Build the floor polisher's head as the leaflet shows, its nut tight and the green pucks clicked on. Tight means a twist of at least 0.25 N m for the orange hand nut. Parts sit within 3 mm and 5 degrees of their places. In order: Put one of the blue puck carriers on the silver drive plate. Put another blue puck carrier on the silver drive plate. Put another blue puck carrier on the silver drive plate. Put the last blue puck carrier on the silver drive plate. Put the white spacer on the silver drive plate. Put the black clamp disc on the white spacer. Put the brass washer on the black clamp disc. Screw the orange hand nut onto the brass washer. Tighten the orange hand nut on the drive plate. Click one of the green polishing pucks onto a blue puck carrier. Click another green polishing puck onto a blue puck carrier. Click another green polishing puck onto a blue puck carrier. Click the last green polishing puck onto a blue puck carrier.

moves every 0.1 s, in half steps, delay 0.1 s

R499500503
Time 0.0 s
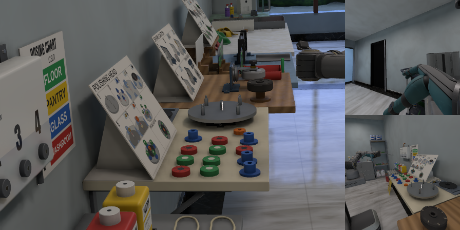C516 R612579615528549582590457495080t513490603i518589604m503590605e627566517

B500498500
B502493499
R499500503 B504485497
B506477496
B507470494
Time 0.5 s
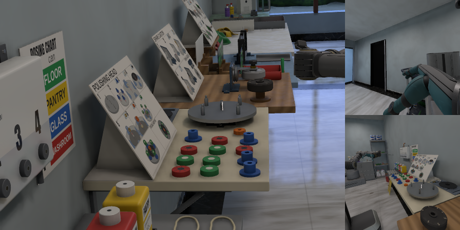C516 R610578621529549582590457494080t513490603i518589604m503590605e624566523

B509463493
B510457492
B512451491
B513446490
B514441489
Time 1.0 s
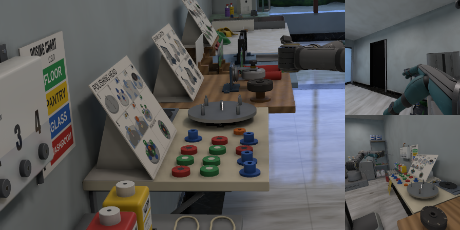C516 R606579646531549581590457491080t513490603i518589604m503590605e617566548

B515437489
B516434488
B516431487
B516430487
B516429487
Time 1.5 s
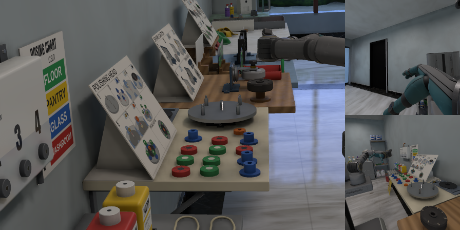C516 R600579685535549580589457487080t513490603i518589604m503590605e607566586

B517429487
B517430487
B516432488
B515435488
B515438488
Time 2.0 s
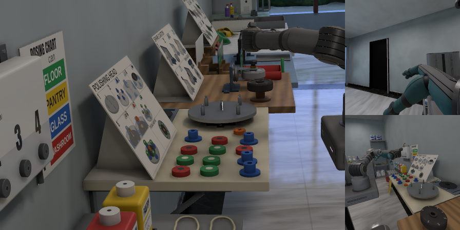C516 R596579725539549578589457483080t513490603i518589604m503590605e598566626

B514442489
B513447491
B511452492
B510458492
B508465493
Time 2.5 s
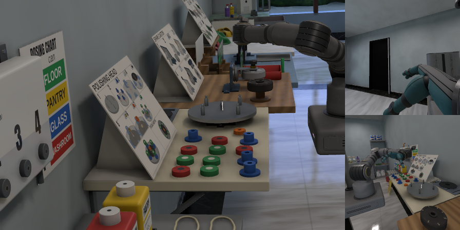C516 R595579757542549576588457480080t513490603i518589604m503590605e593566656

B507472495
B505479496
B503487497
B501494499
hold
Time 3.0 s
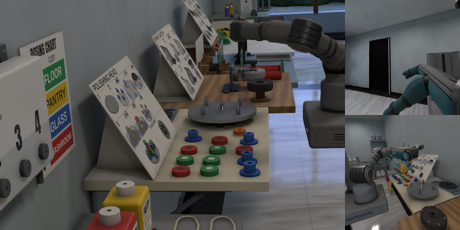C516 R594579766543549576588457479080t513490603i518589604m503590605e592566667

hold
hold
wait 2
R498500501498498501500
R494504501495496503500
R488510500490490506500
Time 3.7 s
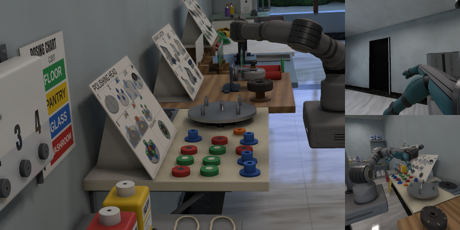C516 R594579765541550576588457480080t513490603i518589604m503590605e592566666

R481516499484482512500e522488490
R473524497477474516500e532482487
R463530491470468520500e540476486
R451534487462460522500e550468487
R439538477457450525500e560464489
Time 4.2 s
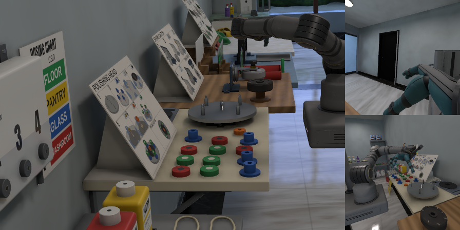C516 R588584764522566572594465503080t513490603i518589604m503590605e600561664

R425540469453442527500e569460493
R414542454452434529500e577456498
R405542442451428530500e584452505
R396536423449420531500e588448517
R391530406448414534500e589448527
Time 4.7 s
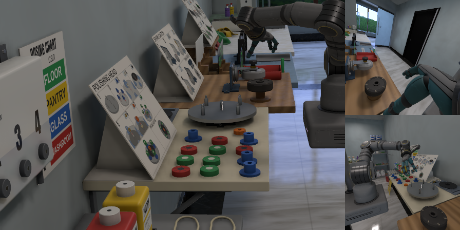C516 R567594753476587542583496556080t513490603i518589604m503590605e617551663

R388520389449410536500e590446541
R394510374451410539500e585448553
R401500363453410543500e579448566
R413492356456414544500e569450576
R424486355459418544500e554452587
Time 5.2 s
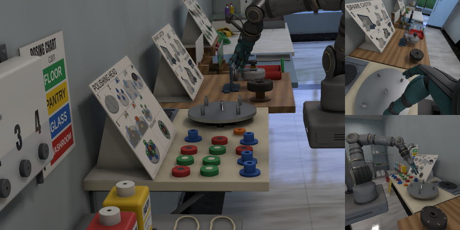C516 R542597723442578478523542588080t513490603i518589604m503590605e635539675

R438486358461428545500
R449490366465438543500
R460498378471448537500
R465504386478458533500e483474591
R468508392485466530500e469480582
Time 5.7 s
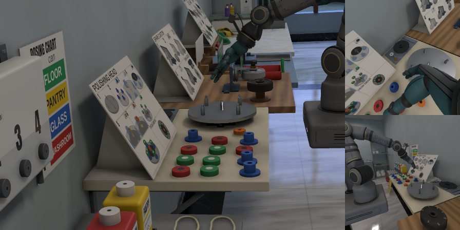C516 R529594688447545428459561568080t513490603i518589604m503590605e639531696

R469504393494474529500e458486568
R467496394501480527500e450492549
R469490393505484525500e447496532
R473488391508488523500e445500517
R482494391514492520500
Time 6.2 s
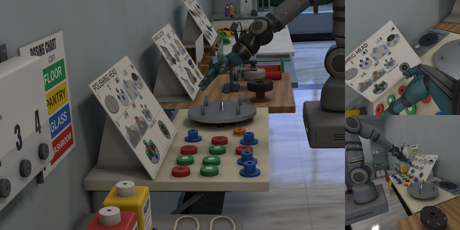C516 R522594663452535420437550560080t513490603i518589604m503590605e628529707

R492502394518494515500
R504514399521494509500e451508479
R516524403525494504500e457510469
R526534409530496504500e463512459
R538542416532496500500e470514455
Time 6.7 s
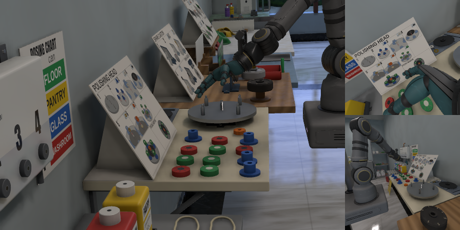C516 R522597642452544424432536564080t513490603i518589604m503590605e617531702

R546544423534496499500e477514451
R551546432535494496500e485514449
R556544441535494496500e492516449
R558542448535494496500e500516452
R558538456533494497500e504516454
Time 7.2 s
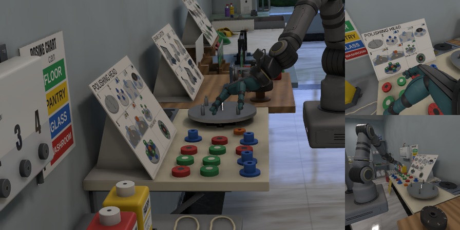C516 R535609625456566439429517569080t513490603i518589604m503590605e614535691

R557534463530494497500e506514458
R552530470528494496500e509512463
R549526477524494498500e510510469
R542520481520494498500e510510473
R534516487517496497500e509508479
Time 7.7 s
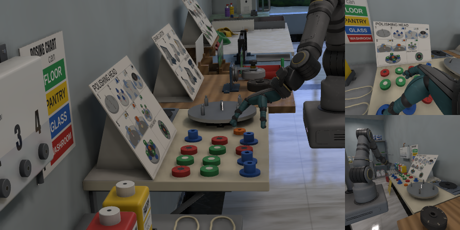C516 R547617618460579453426503567080t513490603i518589604m503590605e616537682

R526512492512498498500e507506484
R516508496509498500500e505504488
hold
hold
hold
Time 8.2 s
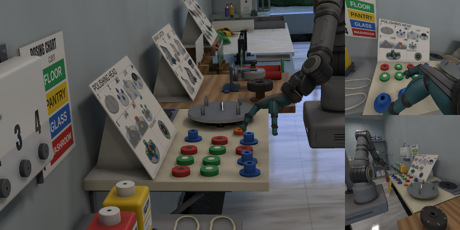C516 R551619616462582457425500566080t513490603i518589604m503590605e617538680

hold
hold
R499498503
R499498505
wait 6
R494506494t500505501i500495501m500494500
R488518486t500511501i500489501m500489500
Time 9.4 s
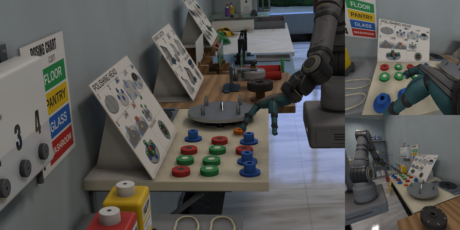C516 R550619616462582457425500566080t513491604i518588605m503588605e616538680

R477540476t500511501i500488501m500488500
R469556469t500512500i500489500m500488500
R468566468499500498500t500511500i500490500m500489500
R473566472t500509500i500495500m500497500
R480560481t500501500i500500499m500499500
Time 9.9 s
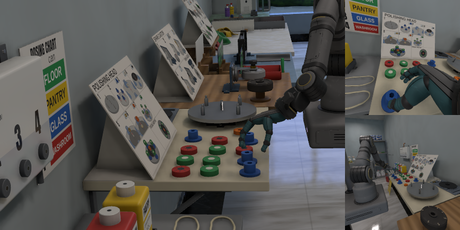C516 R545631609462582457425500567050t513508605i518570606m504571605e611547670

R487550489t500502500i500499500m500499500
R493534495t501515498i500490499m500493499
R497522499t500501500i500497500m500498500
R498510501t500507500i500495500m500496500
Rt499494500i500504500m500501500
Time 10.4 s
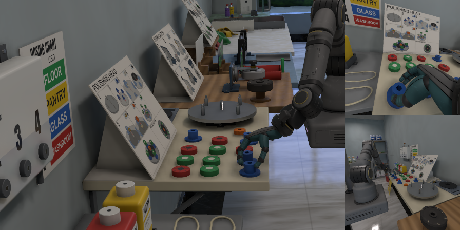C516 R543639608462582457425500567038t513516605i518565605m504567605e608552666

Ri500503500
Rt500495500m500501500
hold
Rt500503500i500497500m500498500
Rt500509500i500491500m500492500
Rt500512500i500488500m500488500
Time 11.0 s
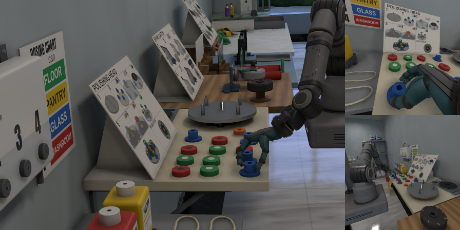C516 R543639608462582457425500567038t513514604i518565605m504566605e608552666

Rt500511500i500489500m500488500
Rt500504500i500498500m500499500
Rt501511497i500495498m500500499
Rt502519494i499491497m500497498
Rt502518494i499489497m500495498
Rt501518494i499486496m500492497
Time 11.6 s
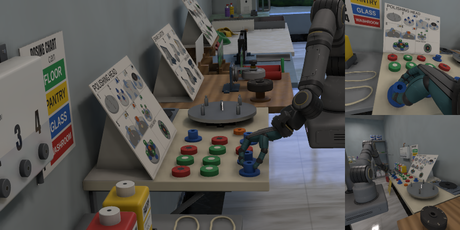C516 R543639607462582457425500567025t513522604i518559605m503560605e608552666

R499490503t501518495m500492498
R500478504
R497460515500502500500
R495444531500504500500
R491436558500510500500t501519494i500488497m501492498
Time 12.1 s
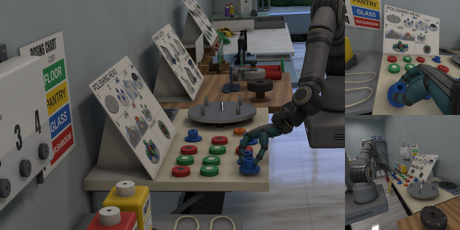C516 R542633610462582457426500567024t513522604i517557605m503559605e609548669

R488434585500514500500
R484442606500518500500e524450562
R482452618500522500500e526456561
R482462623500526500500
R482466625500528500500
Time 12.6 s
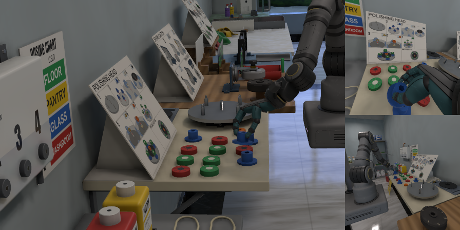C516 R540622630456582462435500576024t512522604i518557605m503559605e614537683

R481472628502530499500
R482476630502530499500
R482478630502532499500
R481480628500534500500
R481482628500534500500
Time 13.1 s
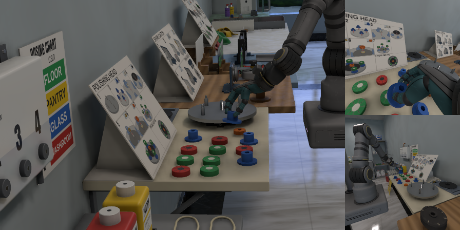C516 R535615662448582475457500590024t512522604i518557605m503559605e618532696

R481486628500534500500
R481486628500534500500
R481488628500534500500
R481490628502534499500
R479492629502534499500
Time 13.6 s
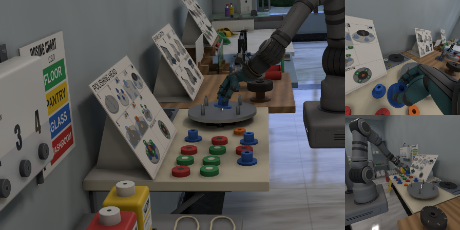C516 R532613689444582487479501598023t512522604i518557605m503559605e621530703

R481494628502532499500
R481494628500532500500
R481496628500530500500
R479498629500528500500
R479502629501526502500
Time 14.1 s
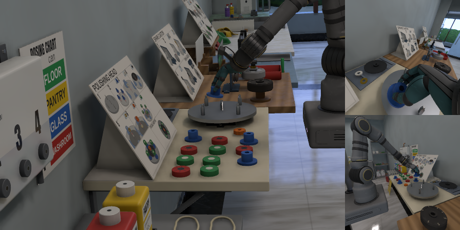C516 R527611719443582502504501600023t512522604i518557605m503559605e618531706

R480506626501524502500
R484510617501520502500
R486514605500516500500e461512492
R487520583500512500500
R489524562500508500500t503519494m500491497
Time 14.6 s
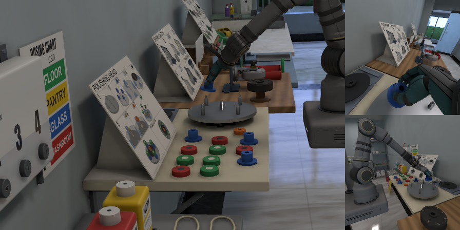C516 R524614746444582511521501598023t512522604i518557605m503559605e610533705

R494524538
R497518520
R499512507
hold
hold
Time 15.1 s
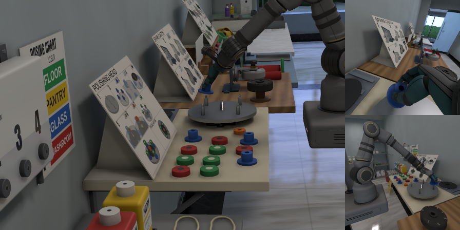C516 R523618753444582513523501597023t514522604i518557605m503559605e606535704

hold
R500500500500502500500
hold
hold
Rt500519494
hold
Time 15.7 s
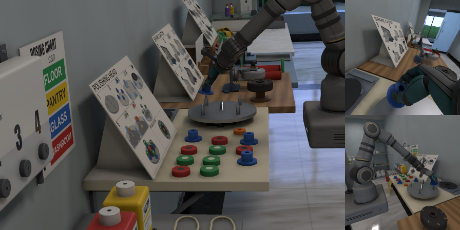C516 R523618752444582513524501597023t514522604i518557605m503559605e605535704

hold
R499500503501500497500
R497500502501498490500
R494502501500498484500
R492502502500498479500
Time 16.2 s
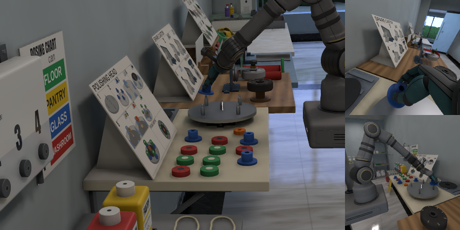C516 R522619753448585513523499597023t513522604i518557605m503559605e604535704

R492502502500498479500
R494502501500498479500
R496504500500498484500
R497508502
R498512501
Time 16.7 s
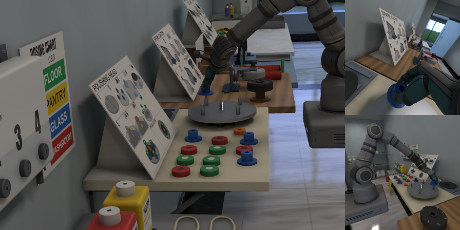C516 R521620753460591513522496598023t513522604i518557605m503559605e601537704

R498512501
R500512500
R501512502
R501514502
R501514502
